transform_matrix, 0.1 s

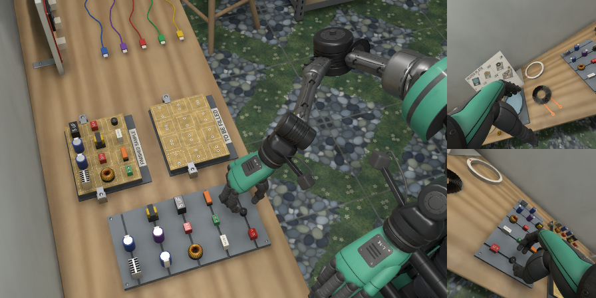R 487 -296 63, -1 1 -100, 98 -18 -1, 29, tips 15 26 123, 23 71 125, 7 71 124, -10 41 66, -21 39 59. L 491 10 277, 0 0 -100, -100 0 0, 96, tips 15 12 123, 21 -106 124, 4 -106 125, -13 -107 122, -28 -104 102. Base. Camera 832 210 1104, -29 -51 -81, -87 49 1
right matrix: 0.183 0.983 -0.011 0.487 0.983 -0.183 0.005 -0.296 0.003 -0.012 -1.000 0.063; gripper: 0.029; thumb: 0.015 0.026 0.123; index: 0.023 0.071 0.125; middle: 0.007 0.071 0.124; ring: -0.010 0.041 0.066; little: -0.021 0.039 0.059
left matrix: 0.001 -1.000 -0.001 0.491 -1.000 -0.001 0.000 0.010 0.000 0.001 -1.000 0.277; gripper: 0.096; thumb: 0.015 0.012 0.123; index: 0.021 -0.106 0.124; middle: 0.004 -0.106 0.125; ring: -0.013 -0.107 0.122; little: -0.028 -0.104 0.102
base: 0.000 0.000 0.000

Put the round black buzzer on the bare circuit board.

right matrix: 0.183 0.983 -0.011 0.486 0.983 -0.183 0.005 -0.295 0.003 -0.011 -1.000 0.056; gripper: 0.042; thumb: 0.015 0.019 0.124; index: 0.024 0.075 0.126; middle: 0.007 0.074 0.125; little: -0.021 0.039 0.060
